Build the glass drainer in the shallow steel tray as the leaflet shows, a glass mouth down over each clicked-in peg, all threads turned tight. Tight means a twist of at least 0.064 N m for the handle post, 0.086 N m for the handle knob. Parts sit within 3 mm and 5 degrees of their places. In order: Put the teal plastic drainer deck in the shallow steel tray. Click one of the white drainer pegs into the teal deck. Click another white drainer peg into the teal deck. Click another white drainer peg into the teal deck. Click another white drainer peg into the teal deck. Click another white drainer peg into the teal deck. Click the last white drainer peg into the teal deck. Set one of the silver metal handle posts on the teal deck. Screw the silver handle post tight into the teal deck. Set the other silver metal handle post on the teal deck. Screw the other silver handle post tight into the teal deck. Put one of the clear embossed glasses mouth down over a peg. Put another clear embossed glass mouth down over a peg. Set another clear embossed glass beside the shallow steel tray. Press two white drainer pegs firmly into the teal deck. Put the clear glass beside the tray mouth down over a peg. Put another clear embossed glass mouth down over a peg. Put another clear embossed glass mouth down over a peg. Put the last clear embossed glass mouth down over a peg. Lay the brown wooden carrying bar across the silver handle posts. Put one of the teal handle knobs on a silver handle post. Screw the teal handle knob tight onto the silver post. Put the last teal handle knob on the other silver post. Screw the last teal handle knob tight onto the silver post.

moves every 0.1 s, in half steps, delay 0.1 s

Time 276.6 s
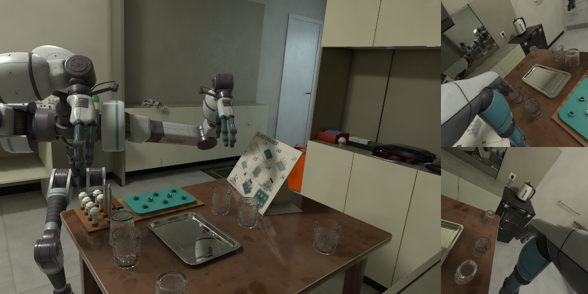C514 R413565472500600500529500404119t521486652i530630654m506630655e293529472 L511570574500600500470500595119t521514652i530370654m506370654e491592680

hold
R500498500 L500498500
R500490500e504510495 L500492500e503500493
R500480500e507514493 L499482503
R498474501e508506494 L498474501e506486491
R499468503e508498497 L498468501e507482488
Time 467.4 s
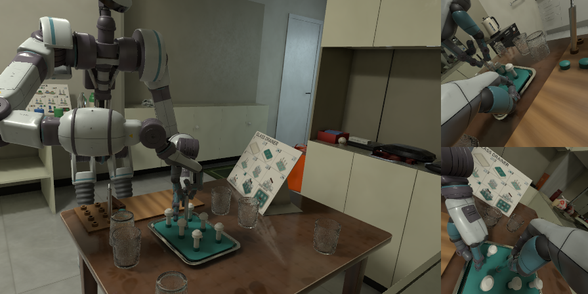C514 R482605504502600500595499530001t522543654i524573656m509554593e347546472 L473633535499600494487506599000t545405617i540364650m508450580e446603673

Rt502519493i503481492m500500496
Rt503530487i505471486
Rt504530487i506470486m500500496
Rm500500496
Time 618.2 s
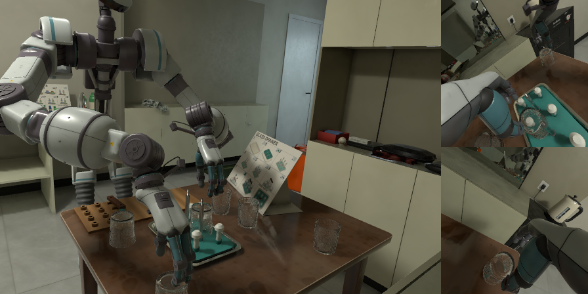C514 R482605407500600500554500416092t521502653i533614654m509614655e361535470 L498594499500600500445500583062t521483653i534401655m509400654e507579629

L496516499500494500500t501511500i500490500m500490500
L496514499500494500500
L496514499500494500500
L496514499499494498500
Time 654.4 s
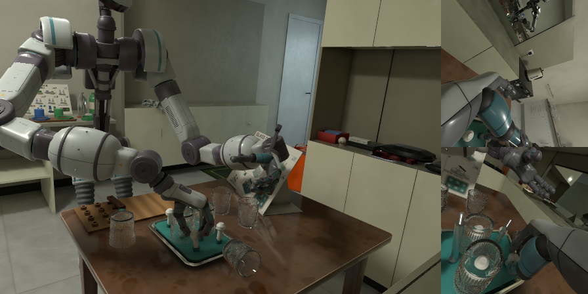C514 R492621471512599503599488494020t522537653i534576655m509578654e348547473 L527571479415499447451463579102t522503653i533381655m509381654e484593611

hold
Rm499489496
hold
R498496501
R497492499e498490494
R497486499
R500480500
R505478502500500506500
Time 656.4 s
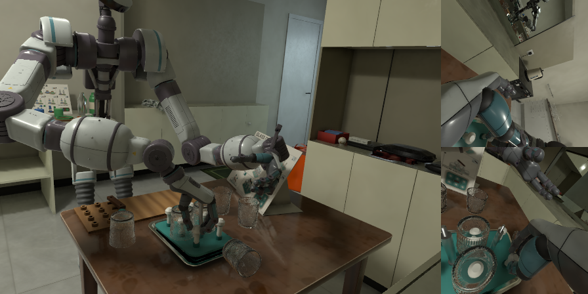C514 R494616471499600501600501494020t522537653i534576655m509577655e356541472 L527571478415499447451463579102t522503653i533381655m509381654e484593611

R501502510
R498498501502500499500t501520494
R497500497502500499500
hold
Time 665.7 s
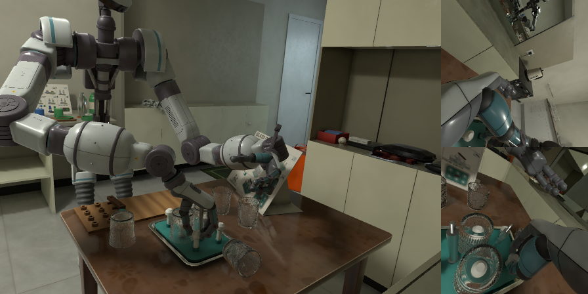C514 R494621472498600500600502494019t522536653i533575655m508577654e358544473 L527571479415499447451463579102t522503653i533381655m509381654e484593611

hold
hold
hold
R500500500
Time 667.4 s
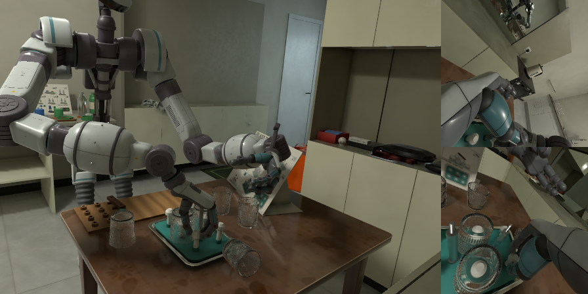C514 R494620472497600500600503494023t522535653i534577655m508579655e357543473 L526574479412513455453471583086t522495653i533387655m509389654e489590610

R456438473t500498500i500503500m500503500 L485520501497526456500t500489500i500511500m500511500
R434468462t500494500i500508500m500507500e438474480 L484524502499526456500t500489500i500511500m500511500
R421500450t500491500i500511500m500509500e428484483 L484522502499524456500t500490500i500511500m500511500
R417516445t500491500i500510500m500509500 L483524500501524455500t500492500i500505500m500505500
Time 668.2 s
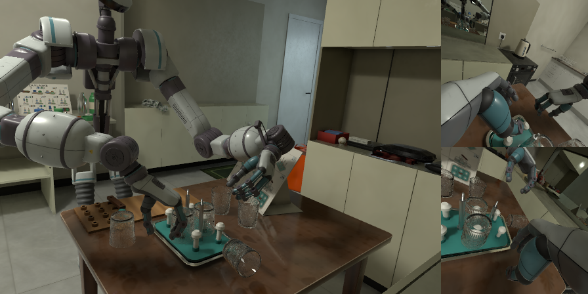C514 R466614454498600500600502494044t522525653i533590655m509590655e329538468 L519587481428568485478498597048t522477653i533408655m509408654e500582610

R467508478e474490499 L481522500499526456500t500499500i500501500m500501500
R485504488 L481526500499526456500t500494499i500504499m500503499
L480530503499526456500t500503501i500498501m500498501
L478526504499526456500i500499500
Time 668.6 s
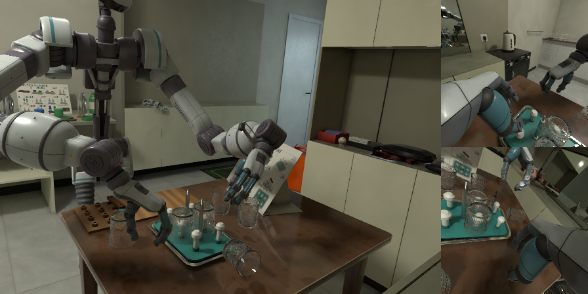C514 R460615450498600500600502494044t522526653i533590655m509590655e326537468 L516593482453588496497503600040t522472653i533411654m509411654e502580611

L478524504497526456500
L479526505497526456500t500501500m500499500
L480526505500524458500
L484524502501520466500
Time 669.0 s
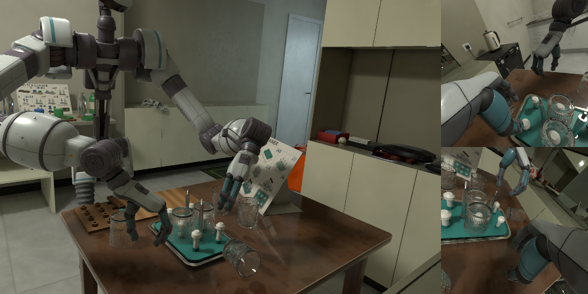C514 R460615450497600500600503494044t522526653i533590655m509590655e326537468 L513599483484599500517503598045t521475654i533409654m509409655e504579614

L488526502500514475500
R500502500 L492534503500508487500
L496536501
L498522501
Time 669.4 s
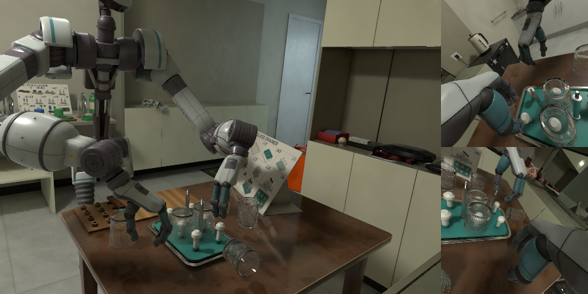C514 R460615450497600500600503494044t522526653i533590655m509590655e326537468 L511606483500600500526500596045t521475653i533409654m509409655e504580616

hold
hold
hold
hold
hold
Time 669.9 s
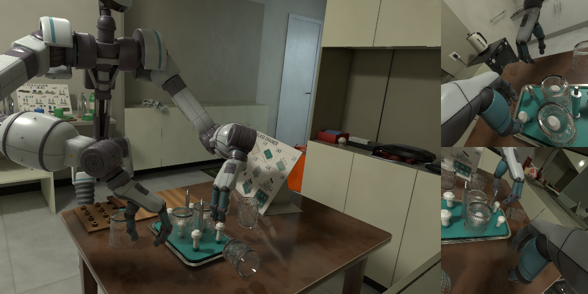C514 R460615450497600500600503494044t522526653i533590655m509590655e326537468 L511608483499600500526500596045t521475653i533409654m509409655e503580616

L502502499
hold
hold
L500500500499500498500
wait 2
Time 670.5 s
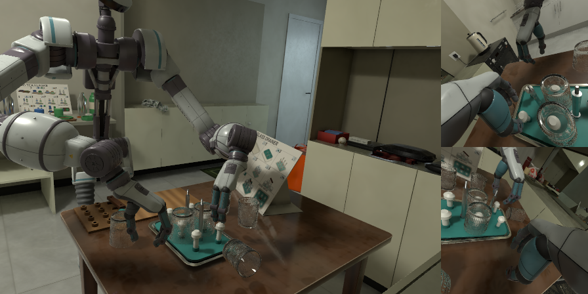C514 R460615450497600500600503494044t522526653i533590655m509590655e326537468 L511608483500600500526500596045t521475653i533409654m509409655e503580616

L501506502494500502500
L500512506487500507500
L501518510484500508500
L501518508483500506500
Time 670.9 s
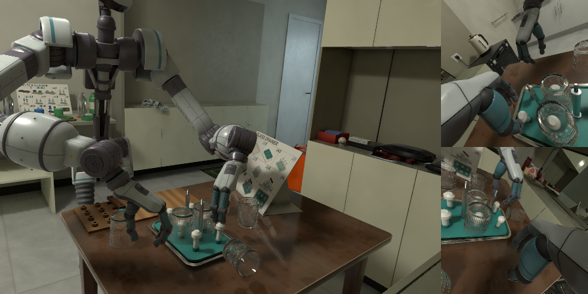C514 R460615450497600500600503494044t522526653i533590655m509590655e326537468 L511610484497600494526506596045t521475653i533409654m509409655e502583621

L500526506487500505500
L499532503
L500534500
L500530500
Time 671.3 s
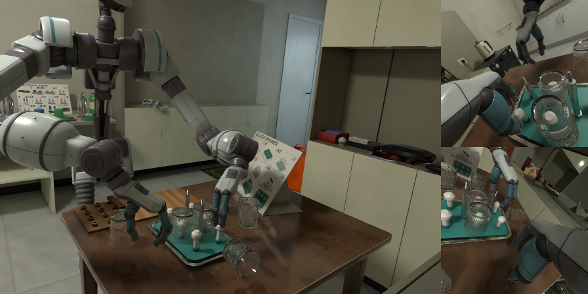C514 R460615450497600500600503494044t522526653i533590655m509590655e326537468 L511615484494599487526514595045t521475653i533409654m509409655e499585624

hold
L501504502
hold
Lt500496500i500503500m500504500
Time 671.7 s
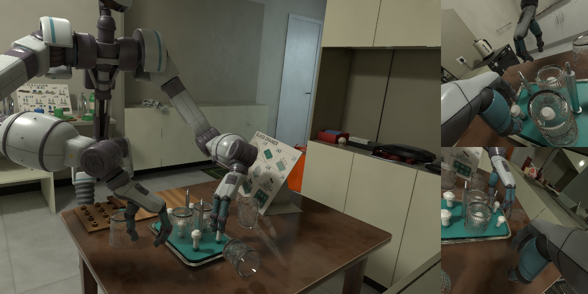C514 R460615450497600500600503494044t522526653i533590655m509590655e326537468 L511618484494599487526514595045t521475653i533409654m509409655e498586625

Lt500492500i500506500m500507500
Lt500489500i500509500m500510500
Lt500489500i500510500m500511500
Lt500489500i500511500m500511500
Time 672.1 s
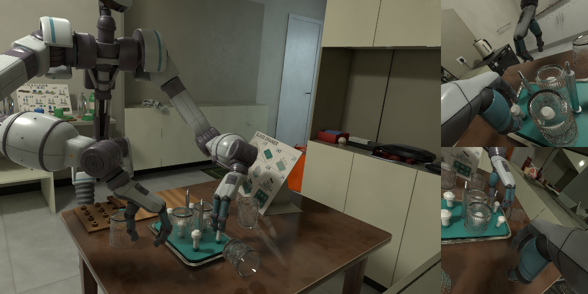C514 R460615450497600500600503494044t522526653i533590655m509590655e326537468 L511618484494599487526514596029t522466653i533417654m509417655e498586625

Lt500496500i500511500m500506500
Lt500496498i500501499m500502498
Lt501488496i499503498m499505497
Lt502479493i498506496m499508495
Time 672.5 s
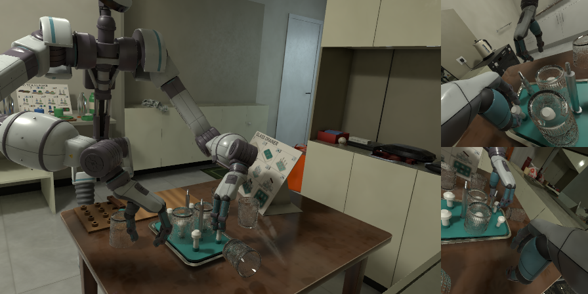C514 R460615450497600500600503494044t522526653i533590655m509590655e326537468 L511618484494599487526514596022t521464654i534421655m509422655e498586625

L500500500t502479493i498508497m499509496
Lt502479494i498510497m500511496
hold
hold
hold
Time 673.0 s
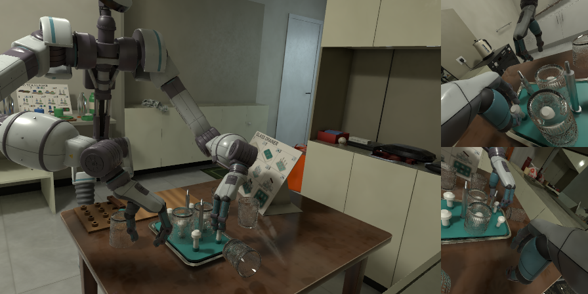C514 R460615450497600500600503494044t522526653i533590655m509590655e326537468 L511618484494599487526514595020t521462653i533421654m509422655e498586625

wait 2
L500502500
L499504498
L497504499503498497500
L496504495507498495500
L495504493509500495500
L495504493510500492500
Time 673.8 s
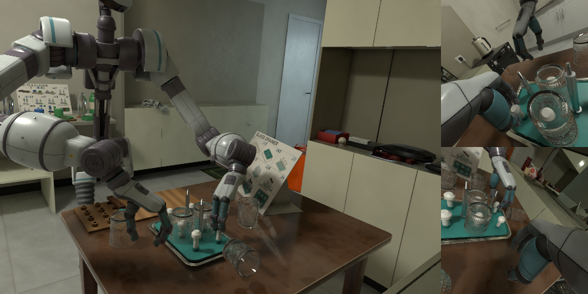C514 R460615451497600500600503494044t522526653i533590655m509590655e326537468 L511618484497600491526510596020t521462653i533421654m509422654e499585623

L495504493510500492500
L494504494511500494500
hold
hold
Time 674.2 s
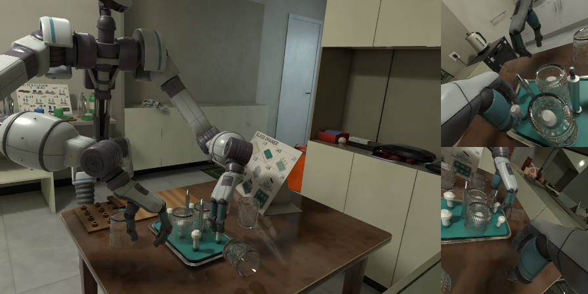C514 R460615450497600500600503494044t522526653i533590655m509590655e326537468 L510619483502600497526502596020t521462653i533421654m509422654e500584619

hold
L500506500
L499510498
L497512499
L498514501
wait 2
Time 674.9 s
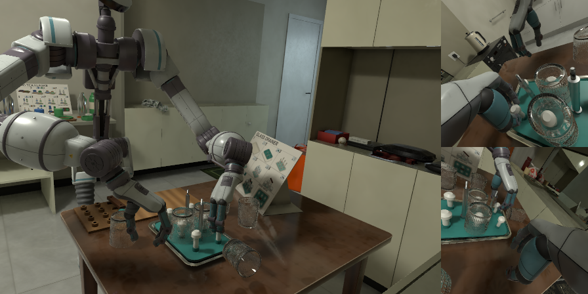C514 R460615451497600500600503494044t522526653i533590655m509590655e326537468 L510619483502600497526503596020t521462653i533421654m509422654e500584619

L500508500
L500502500
L500498500
L500496500
L498494501
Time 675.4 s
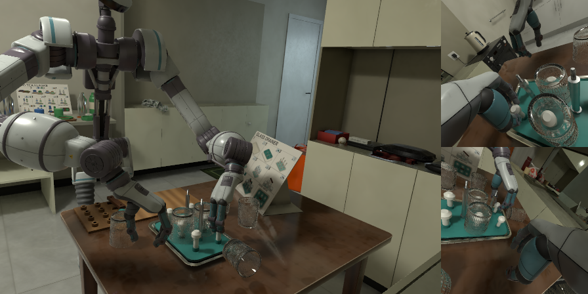C514 R460615450497600500600503494044t522526653i533590655m509590655e326537468 L510618483502600497526502596020t521462653i533421654m509422654e500584619

hold
Lt503480494
L499496498
Lt502485496i499508498m499508497
L500500500t501495499i500503499m500503499
L500502500t500501500i500499500m500499500
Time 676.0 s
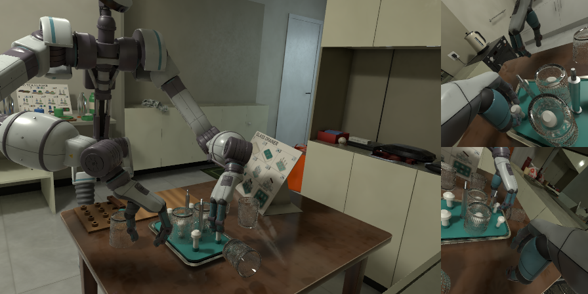C514 R460615450497600500600503494044t522526653i533590655m509590655e326537468 L510618483502600497526502596021t522463653i534421654m509422655e500584619

hold
L500500500i499499500m500499500
L500482500t500501500i500499500m500499500
L501462497i500499500m500499500
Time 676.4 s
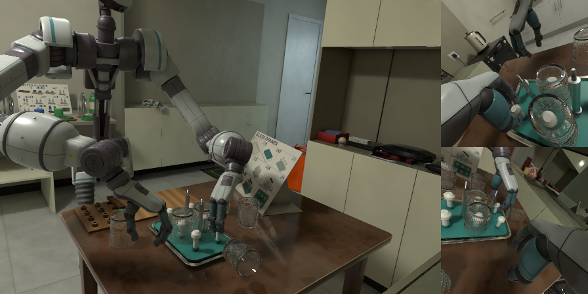C514 R460615450497600500600503494044t522526653i533590655m509590655e326537468 L510617483502600497526502596024t521464653i534419654m509420655e500584619

L507452491500506500500t500505500i500495500m500495500
L513456483502514499500t500508500i500492500m500492500
L521454465502526499500t500510500i500489500m500489500e524468441
L533446448501540502500t500511500i500488500m500489500
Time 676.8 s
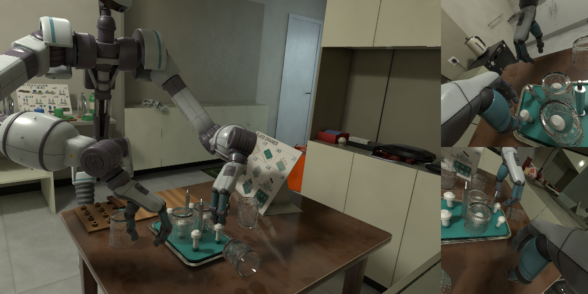C514 R460615451497600500600503494044t522526653i533590655m509590655e326537468 L513607479503600497536502593040t521472653i534411654m509412655e504578612

L538438440501548504500t500511500i500488500m500489500
L541432437501548504500t500512500i500489500m500489500
L541434437503548501500t500512500i500489500m500489500
L539436437503548501500t500512500i500489500m500489499
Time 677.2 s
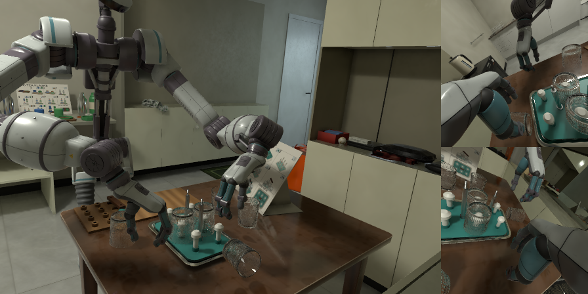C514 R460615450497600500600503494044t522526653i533590655m509590655e326537468 L521593466500600498567501574068t521486653i534396655m509398655e510563588

L534440441501544502500t500511500i500489500m500489500
L529448449500536500500t500511500i500489500m500489500
L521462465502526499500t500511500i500489500m500489500
L514474478502518499500t500510500i500491500m500490500
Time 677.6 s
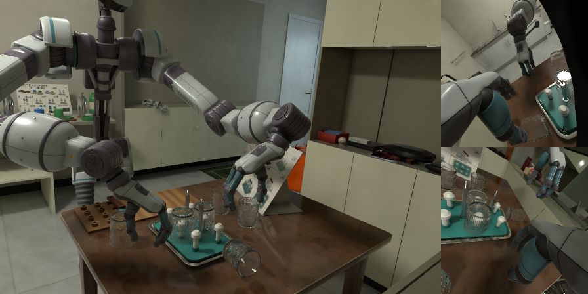C514 R460615450497600500600503494044t522526653i533590655m509590655e326537468 L528582455499600499585501553096t521500654i534382655m509384655e510543567

L507488491i500495500
Li500499500
Li500501500
hold
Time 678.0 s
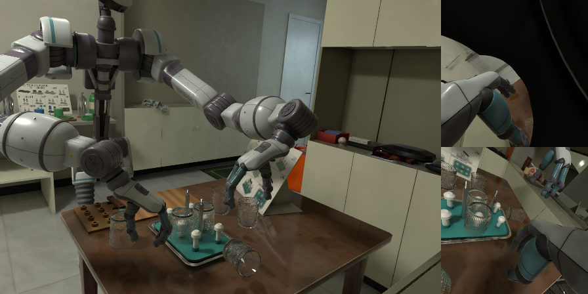C514 R460615450497600500600503494044t522526653i533590655m509590655e326537468 L529580454499600500587501550108t521506653i534377655m509378655e509540564

R500498500
R499496498 L500508500
Re497506492 L498520501e497524497
R502496499e494514489 L498528501e498542494
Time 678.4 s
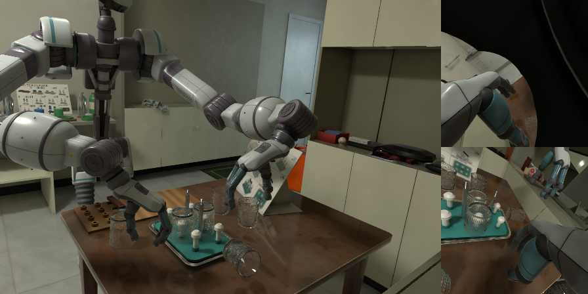C514 R460614450498600500600502494044t522526653i533590655m509590655e326537468 L529582454500600500587500550108t521506653i534378655m509378655e509541564

R500500500498500501500e493524486 L499536503503500501500e503556497
Re491522482 L502528499e508554497
R499496498500500500500e491526482 L500532500e508560497
Re493532481 L500536500e508564497
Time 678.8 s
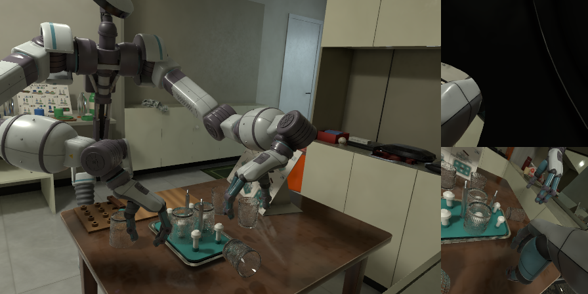C514 R460615450497600500600503494044t522526653i533590655m509590655e324543464 L529590454499600501587500550108t521506653i534378655m509378655e510554563

Re493534481 L500536500e508566497
Re494534483 L501536497e508564497
R500498500e496534482 L501536497e507560495
Re497534484 L500534500e506558498
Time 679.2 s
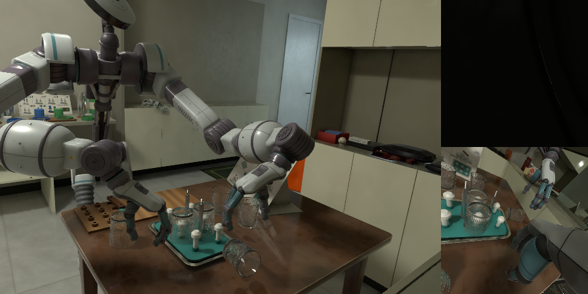C514 R460615450498600500600502494044t522526653i533590655m509590655e323550461 L529599454499600501587500550108t521506653i534378655m509378655e511568563

R500500500e497532486 L500532500e506556498
Re500528487 L502528499e505548496
Re499524490 L502528499e503542497
R500502500e499520492 L499524498e501534497
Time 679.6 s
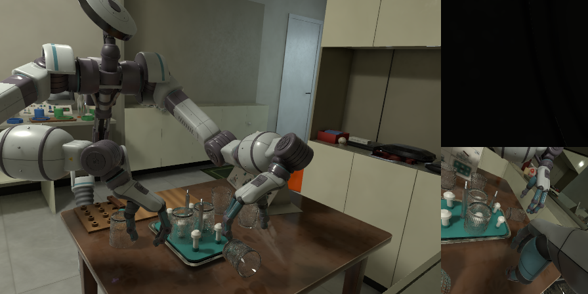C514 R460615450498600500600502494044t522526653i533590655m509590655e322556458 L529605454499600501586501550108t521506653i534378655m509378655e512579562

Re501518496 L499518498499500498500e501528497
L500512500e500520500
R500502500 L500506500e500512500
L502502499498500501500
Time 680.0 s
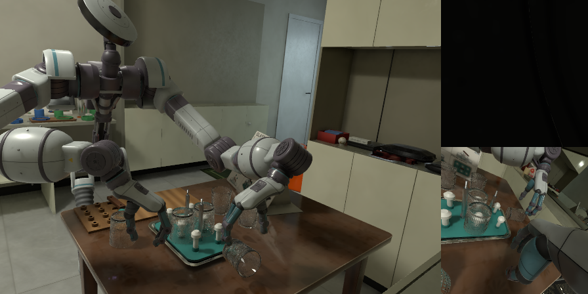C514 R460615450498600500600502494044t522526653i533590655m509590655e322559457 L529608454500600500586500550108t521506653i534378655m509378655e512583562

hold
L500502500
hold
hold
L496522501502502499500
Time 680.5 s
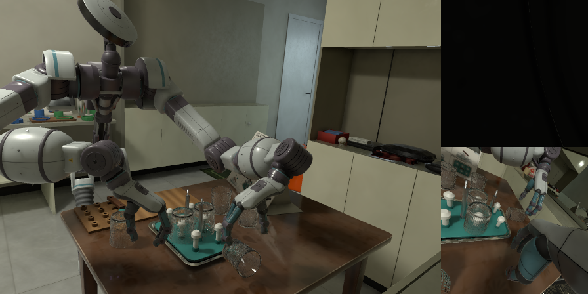C514 R460615450497600500600503494044t522526653i533590655m509590655e322559457 L529608454500600499587501550108t521506653i534378655m509378655e512583562

L494544502
L494554502
L499548503
L499546503
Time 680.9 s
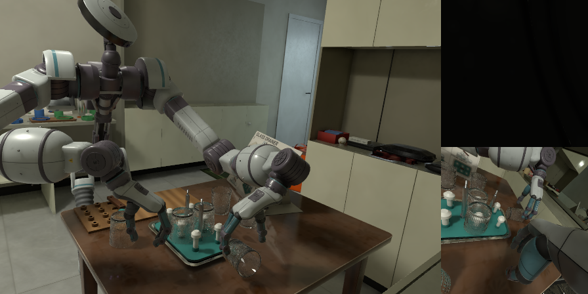C514 R460615450497600500600503494044t522526653i533590655m509590655e322559457 L528617454500600500587500549108t521506653i534378655m509378655e511587563

L498546501
L498542501
L500534500
L500520500
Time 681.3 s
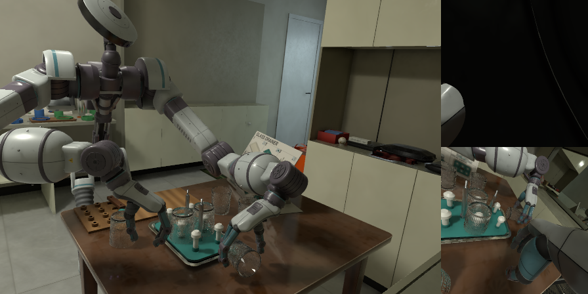C514 R460615450497600500600503494044t522526653i533590655m509590655e322559457 L528626454500600500587500549108t521506653i534378655m509378655e509589564

hold
hold
Lt500499500i500501500m500501500
Lt500496500i500505500m500504500
Lt500492500i500508500m500508500
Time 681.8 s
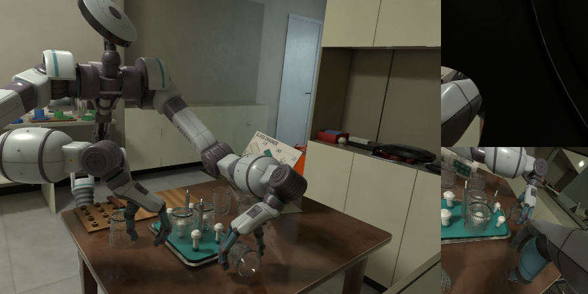C514 R460615450497600500600503494044t522526653i533590655m509590655e322559457 L528627454500600500587500549105t521504654i534380655m509379655e509589564

Lt500490500i500510500m500510500
Lt500490500i500510500m500511500
Lt500490500i500511500m500511500
Lt500490500i500511500m500511500
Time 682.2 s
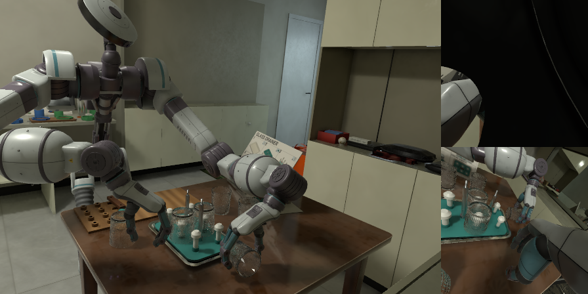C514 R460615450497600500600503494044t522526653i533590655m509590655e322560457 L528627454500600500587500549079t521492654i534393655m509392655e509589564

Lt500491500i500504500m500505500
Lt500503500m500499500
Lt500495500i500503500m500504499
Lt501485499i499508499m500509498
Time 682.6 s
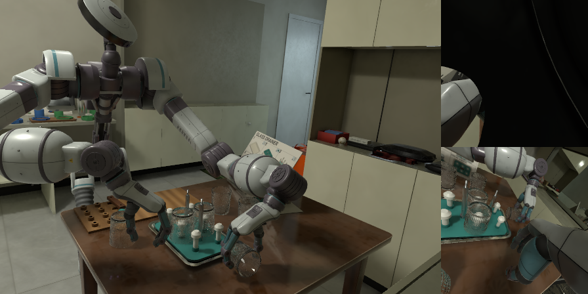C514 R460615450497600500600503494044t522526653i533590655m509590655e322560457 L528627454500600500587500549074t521490654i534397655m509395655e509589564

Lt501476498i499512499m499513498
hold
Lt501476497i499513499m499514498
hold
Lm500513498
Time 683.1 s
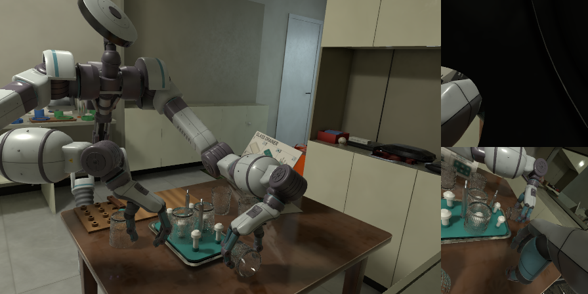C514 R460615450497600500600503494044t522526653i533590655m509590655e322560457 L528627454500600500587500549070t522488653i533399655m509397655e509589564

hold
R500498500502500499500t500499500i500501500m501501500 L500496500
R501492491507504495500t500495500i500505500m501505500 L500474500
R502486482516508490500t500492500i500508500m500508500 L499448498
R501478472526514484500t500490500i500510500m500510500 L494420494
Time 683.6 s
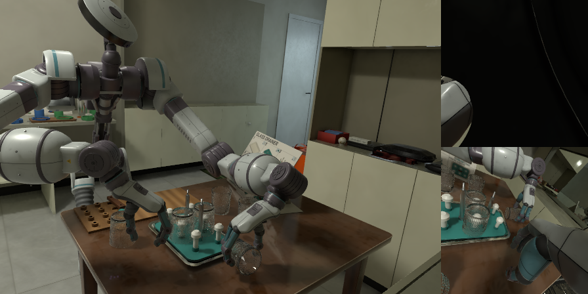C514 R461614449501600505600499491052t521522653i534594655m509595655e321560457 L528622454500600500587500549070t522488653i533399655m509397655e510588564

R502472463533518480500t500489500i500511500m500511500 L488406489500498500500
R502468457537520478500t500488500i500511500m500511500 L484412484501482502500
R503468454541522477500t500488500i500511500m500511500 L479430482503464501500
R504470456540522475500t500490500i500509500m500509500 L476440479503452501500
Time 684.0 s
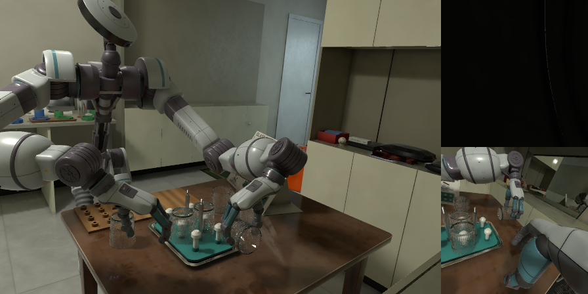C514 R462607441519593530596489475080t521508653i534608655m509609655e317564459 L524604451500600500580500561070t522488653i533399655m509397655e511586562

R504468456540522475500e484524514 L470438475501448502500
R504468456542522475500e488526515 L465440474501448502500
R504470458542524475500 L465442472501448502500
R503472461540524475500 L464450470501448502500
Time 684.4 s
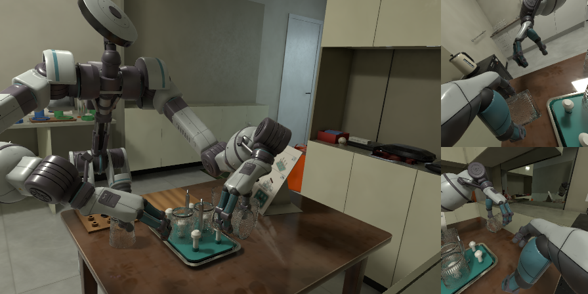C514 R464599433541575551588482455092t521502653i534614655m509614655e315569462 L517592446498600500550501586070t522488653i533399655m509397655e508589563

R505470460540522475500 L464458470501448502500
R505472460542522475500 L462464471501448502500
R506474462542522475500 L462470471501448502500
R506474462540524475500 L462474471500448500500
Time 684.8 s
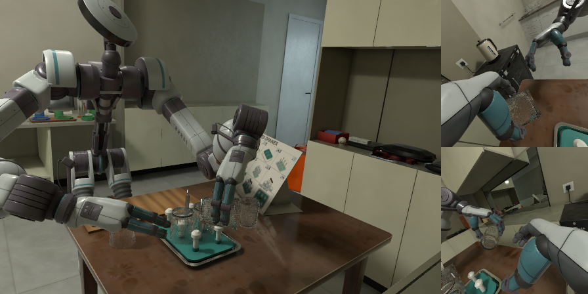C514 R465591424562549561575484436092t521501653i534614655m509614655e315578467 L509584440496600500513501599070t522488653i533399655m509397655e503592559

R506472464540522475500e503536520 L460478472500448500500e478502480
R504472464542522475500e505536520 L462482471502448499500e491492482
R507472466542522475500 L462482471502448499500e500482481
R507480472538522476500 L463486473501450502500e501478478
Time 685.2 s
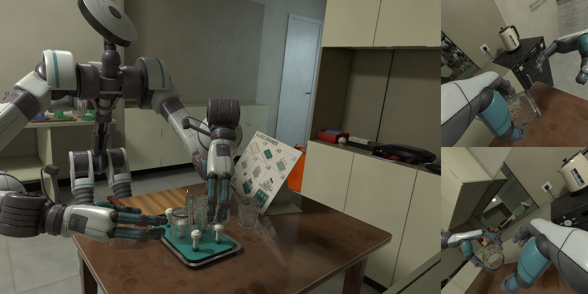C514 R467584416578517560561493421092t521501653i534614655m509614655e316585471 L501580434496600498474500597070t522488653i533399655m509397655e500590555

R508484480533520480500 L467488473501454502500e501476478
R516488497521512488500 L476492481500464500500e509472484
R525488506509506495500 L483494487500476500500e514472491
R519492506501502497500 L494496494500488500500t500476498e512482498
